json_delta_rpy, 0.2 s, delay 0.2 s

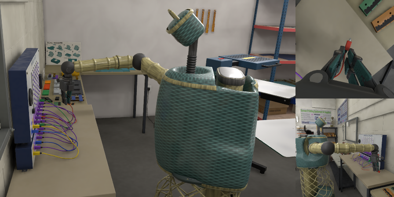R 845 -394 73, 12 -8 -99, -59 -81 0, 12. Base. Camera 46 1353 694, 14 -95 -30, -99 -16 5

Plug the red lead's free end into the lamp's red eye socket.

{"arm": {"position": {"x": -8.1, "y": 37.7, "z": 32.9}, "rotation": {"roll": -0.2, "pitch": -0.2, "yaw": 14.1}, "grip": 0.00}}
